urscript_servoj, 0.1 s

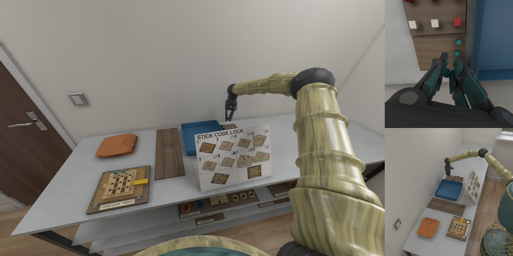R joints 118 39 28 64 -48 -66 28, 903 -536 949, 1 -1 -100, 41 91 0, 14. Torso joints 637. Base. Camera 135 -24 1500, 77 -21 -60, -27 -96 0
servoj([2.0659, 0.6754, 0.4894, 1.1135, -0.8410, -1.1445, 0.4880])
rq_move(222)
set_torso([0.637])
set_base([0.000, 0.000, 0.0000])

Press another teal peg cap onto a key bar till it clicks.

servoj([2.1319, 0.6616, 0.4742, 1.2423, -0.8542, -1.1221, 0.5864])
rq_move(255)
set_torso([0.638])
set_base([0.000, 0.000, -0.0002])
